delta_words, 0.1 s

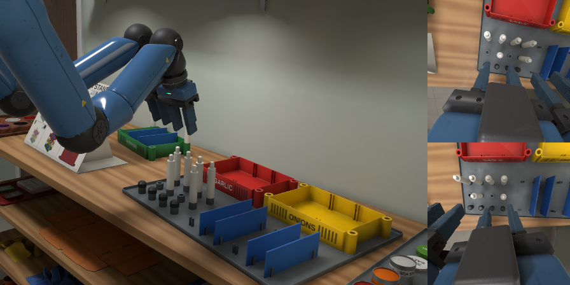R -58 293 1176, 21 94 27, 77 1 -64, 38. L -125 292 1263, 27 94 21, 62 0 -79, 38. Base. Camera 527, 2 27 96, 100 -6 0

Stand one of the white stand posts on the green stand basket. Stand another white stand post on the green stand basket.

R away 1 tipaway 0 L away 1 tipaway 0 B493486500
